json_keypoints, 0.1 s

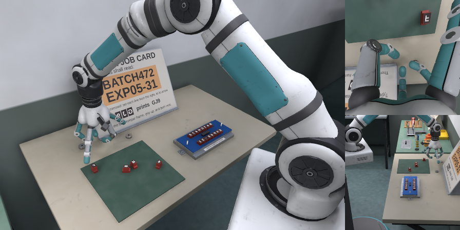R 662 -68 55, -1 -1 -100, 100 10 -1, 32, tips 0 -24 132, 113 -37 129, 14 19 133, -14 20 132, -112 -36 129. Camera 174 427 604, 33 -77 -55, -90 -43 6
{"arm": {"points": [663.1, -67.6, 174.6, 636.3, -70.8, 54.8, 687.9, -65.8, 54.3], "thumb": [0.0, -24.0, 132.4], "index": [112.6, -36.9, 129.1], "middle": [14.0, 19.4, 132.7], "ring": [-13.8, 19.5, 132.3], "little": [-112.3, -36.5, 129.4]}}

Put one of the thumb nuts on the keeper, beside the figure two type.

{"arm": {"points": [714.3, -58.7, 169.3, 689.1, -53.6, 49.3, 739.9, -64.9, 49.4], "thumb": [0.0, -24.4, 133.0], "index": [112.5, -36.9, 129.2], "middle": [13.6, 20.0, 132.7], "ring": [-13.3, 19.5, 132.8], "little": [-112.4, -36.5, 129.3]}}
